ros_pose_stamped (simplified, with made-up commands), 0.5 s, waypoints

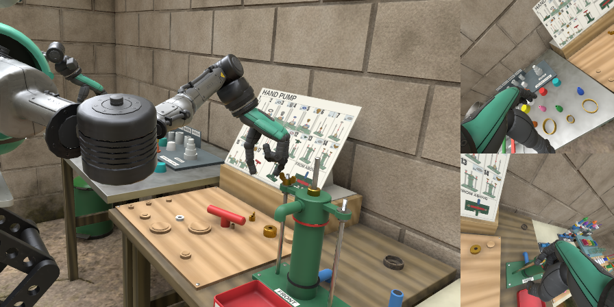R 517 -373 244, -2 -1 -100, 80 -61 -1, 22, tips 15 19 124, 16 69 125, 6 44 74, -10 41 66, -22 39 59. L 384 349 241, 0 0 -100, -100 0 0, 96, tips 15 12 123, 21 -106 124, 4 -106 125, -12 -107 122, -28 -104 102. Camera -24 -956 501, 58 77 -27, 81 -59 6
right_pose: {position: {x: 0.5171, y: -0.3729, z: 0.2442}, orientation: {x: -0.896, y: -0.444, z: 0.008, w: 0.001}}
right_gripper: {position: 0.0221}
right_thumb: {thumb_x: 0.0149, thumb_y: 0.0190, thumb_z: 0.1240}
right_index: {index_x: 0.0159, index_y: 0.0686, index_z: 0.1250}
right_middle: {middle_x: 0.0062, middle_y: 0.0437, middle_z: 0.0743}
right_ring: {ring_x: -0.0098, ring_y: 0.0405, ring_z: 0.0659}
right_little: {little_x: -0.0215, little_y: 0.0391, little_z: 0.0594}
left_pose: {position: {x: 0.3835, y: 0.3490, z: 0.2414}, orientation: {x: 0.707, y: -0.707, z: 0.000, w: 0.000}}
left_gripper: {position: 0.0960}
left_thumb: {thumb_x: 0.0151, thumb_y: 0.0120, thumb_z: 0.1231}
left_index: {index_x: 0.0211, index_y: -0.1057, index_z: 0.1242}
left_middle: {middle_x: 0.0040, middle_y: -0.1062, middle_z: 0.1253}
left_ring: {ring_x: -0.0125, ring_y: -0.1069, ring_z: 0.1215}
left_little: {little_x: -0.0281, little_y: -0.1044, little_z: 0.1022}

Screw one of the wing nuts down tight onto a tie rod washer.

right_pose: {position: {x: 0.5307, y: -0.3781, z: 0.2442}, orientation: {x: -0.897, y: -0.443, z: 0.006, w: 0.000}}
right_gripper: {position: 0.0276}
right_thumb: {thumb_x: 0.0142, thumb_y: 0.0196, thumb_z: 0.1240}
right_index: {index_x: 0.0148, index_y: 0.0796, index_z: 0.1260}
right_middle: {middle_x: 0.0062, middle_y: 0.0438, middle_z: 0.0745}
right_ring: {ring_x: -0.0099, ring_y: 0.0406, ring_z: 0.0645}
right_little: {little_x: -0.0209, little_y: 0.0395, little_z: 0.0586}
left_pose: {position: {x: 0.3841, y: 0.3485, z: 0.2414}, orientation: {x: 0.707, y: -0.707, z: 0.000, w: 0.000}}
